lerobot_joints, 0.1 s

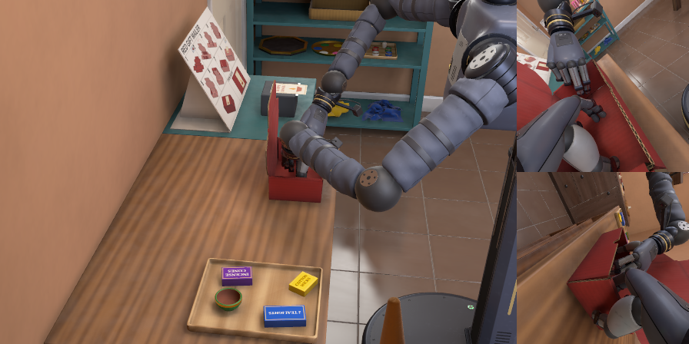R joints 74 52 -115 106 64 -6 -38, 489 -126 831, 52 12 -84, -9 99 8, 14, tips 17 34 123, 23 64 125, 6 62 124, -10 44 57, -22 42 52. L joints 45 27 -66 89 75 -59 -42, 475 13 817, 1 0 -100, -2 100 -1, 66, tips 14 -7 124, 23 -89 125, 6 -88 125, -10 -41 65, -21 -39 58. Torso joints 734. Base. Camera 360 1552 1763, 13 -85 -51, -99 -15 0
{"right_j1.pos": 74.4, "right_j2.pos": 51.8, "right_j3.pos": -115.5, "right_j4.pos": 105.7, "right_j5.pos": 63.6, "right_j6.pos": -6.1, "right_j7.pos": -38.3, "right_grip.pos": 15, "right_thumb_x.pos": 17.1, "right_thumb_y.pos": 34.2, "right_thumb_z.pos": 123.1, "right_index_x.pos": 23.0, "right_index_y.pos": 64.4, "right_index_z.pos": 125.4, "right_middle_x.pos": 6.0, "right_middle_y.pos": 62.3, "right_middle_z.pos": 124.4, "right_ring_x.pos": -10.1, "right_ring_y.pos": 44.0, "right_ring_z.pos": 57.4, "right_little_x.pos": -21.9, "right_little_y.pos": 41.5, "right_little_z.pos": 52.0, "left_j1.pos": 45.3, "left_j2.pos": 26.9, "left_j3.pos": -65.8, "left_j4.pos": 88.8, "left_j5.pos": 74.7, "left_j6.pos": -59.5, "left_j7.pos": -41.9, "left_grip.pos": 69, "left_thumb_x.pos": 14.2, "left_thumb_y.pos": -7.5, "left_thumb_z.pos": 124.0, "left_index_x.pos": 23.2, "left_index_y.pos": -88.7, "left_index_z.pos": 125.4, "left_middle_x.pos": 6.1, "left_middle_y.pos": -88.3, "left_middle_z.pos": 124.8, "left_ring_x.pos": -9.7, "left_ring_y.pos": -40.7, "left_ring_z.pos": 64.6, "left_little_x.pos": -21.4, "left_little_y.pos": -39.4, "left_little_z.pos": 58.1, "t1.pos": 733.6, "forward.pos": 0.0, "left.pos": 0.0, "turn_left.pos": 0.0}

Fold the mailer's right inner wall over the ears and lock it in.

{"right_j1.pos": 64.2, "right_j2.pos": 52.4, "right_j3.pos": -102.1, "right_j4.pos": 106.7, "right_j5.pos": 53.4, "right_j6.pos": -16.7, "right_j7.pos": -32.7, "right_grip.pos": 9, "right_thumb_x.pos": 17.1, "right_thumb_y.pos": 33.2, "right_thumb_z.pos": 123.1, "right_index_x.pos": 24.0, "right_index_y.pos": 65.4, "right_index_z.pos": 125.4, "right_middle_x.pos": 6.0, "right_middle_y.pos": 63.3, "right_middle_z.pos": 124.4, "right_ring_x.pos": -10.1, "right_ring_y.pos": 44.0, "right_ring_z.pos": 58.4, "right_little_x.pos": -21.6, "right_little_y.pos": 41.5, "right_little_z.pos": 51.9, "left_j1.pos": 44.4, "left_j2.pos": 26.9, "left_j3.pos": -65.7, "left_j4.pos": 87.5, "left_j5.pos": 75.5, "left_j6.pos": -58.7, "left_j7.pos": -43.7, "left_grip.pos": 71, "left_thumb_x.pos": 15.1, "left_thumb_y.pos": -6.1, "left_thumb_z.pos": 124.8, "left_index_x.pos": 24.0, "left_index_y.pos": -87.7, "left_index_z.pos": 125.5, "left_middle_x.pos": 6.2, "left_middle_y.pos": -88.3, "left_middle_z.pos": 125.0, "left_ring_x.pos": -9.8, "left_ring_y.pos": -40.7, "left_ring_z.pos": 63.9, "left_little_x.pos": -20.7, "left_little_y.pos": -39.4, "left_little_z.pos": 57.5, "t1.pos": 732.8, "forward.pos": 0.0, "left.pos": 0.0, "turn_left.pos": 0.0}
